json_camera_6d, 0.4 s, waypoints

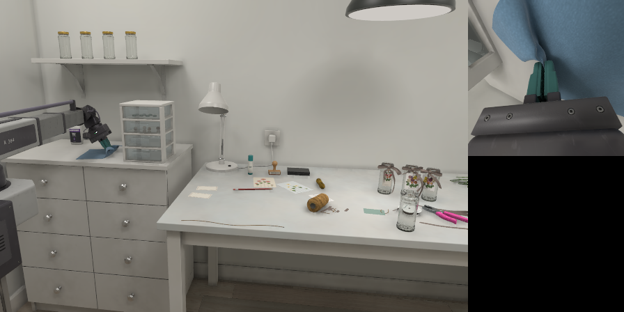R -616 -44 1617, 46 85 25, -89 46 6, 2. Base. Camera 397, 1 -97 -25
{"arm": {"position": [-0.616, -0.044, 1.617], "rotation": [0.062, 0.249, -0.967, -0.887, 0.458, 0.061], "gripper": 0.002}, "base": [0.000, 0.000, 0.000]}

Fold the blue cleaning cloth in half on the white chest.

{"arm": {"position": [-0.673, -0.047, 1.612], "rotation": [0.063, 0.246, -0.967, -0.866, 0.496, 0.070], "gripper": 0.000}, "base": [0.000, 0.000, 0.000]}
